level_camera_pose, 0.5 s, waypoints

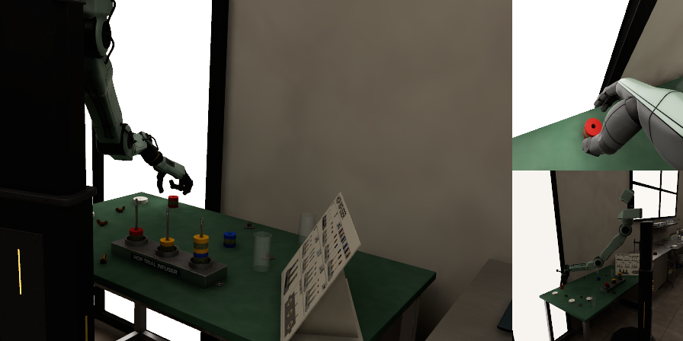R -302 586 2121, -5 93 37, 99 0 15, 74, tips 19 9 149, 31 102 150, 8 102 150, -13 49 80. Base. Camera 660, 1 23 97, 100 -5 0
R425647780495593537599500515074t500500500i500500500m500500500r500500500 B500500500

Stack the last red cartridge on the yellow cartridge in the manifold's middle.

R425648780495593537599500515073t500501500
